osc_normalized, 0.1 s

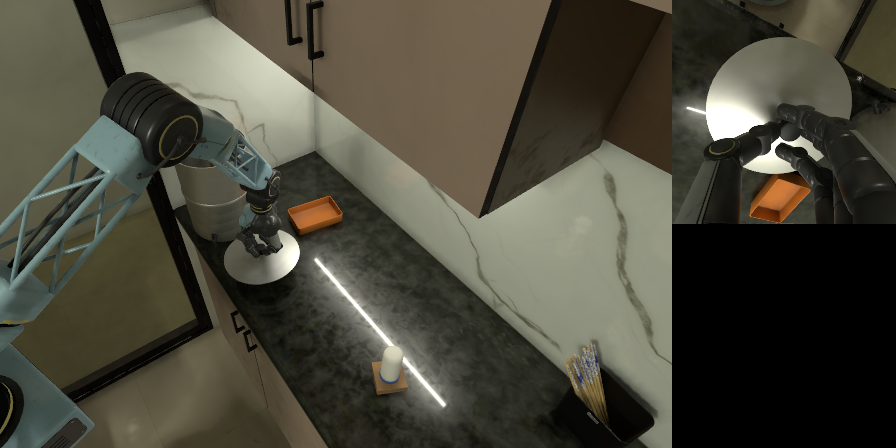R 786 61 115, -1 11 -99, 0 99 11, 24, tips 0 -16 175, 30 -1 173, 0 31 180, -30 -1 173. Camera 161 -621 1141, 58 39 -72, 56 -83 1

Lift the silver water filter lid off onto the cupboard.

[0.003, 0.002, -0.086, 0.000, 0.000, 0.000, 0.89, 0.000, -0.018, 0.012, 0.000, 0.011, 0.005, 0.000, 0.024, 0.012, 0.000, 0.011, 0.005]
